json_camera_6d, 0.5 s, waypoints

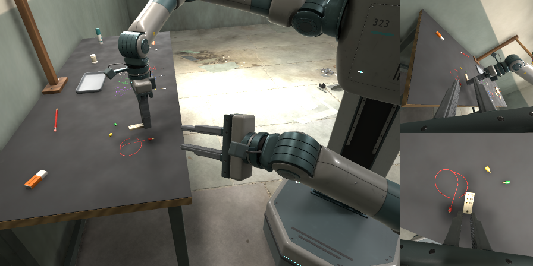R -181 -36 902, 2 83 56, -37 -52 77, 19. L -29 11 634, -76 -11 64, 3 -99 -14, 34. Camera 544, -4 -80 -60
{"right": {"position": [-0.181, -0.036, 0.902], "rotation": [-0.927, 0.228, -0.297, -0.373, -0.515, 0.772], "gripper": 0.019}, "left": {"position": [-0.029, 0.011, 0.634], "rotation": [-0.651, 0.093, -0.754, 0.026, -0.989, -0.144], "gripper": 0.034}}

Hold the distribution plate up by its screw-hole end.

{"right": {"position": [-0.115, -0.022, 0.779], "rotation": [-0.747, 0.159, -0.645, -0.664, -0.223, 0.714], "gripper": 0.000}, "left": {"position": [-0.065, 0.006, 0.667], "rotation": [-0.650, 0.093, -0.754, 0.025, -0.989, -0.144], "gripper": 0.034}}
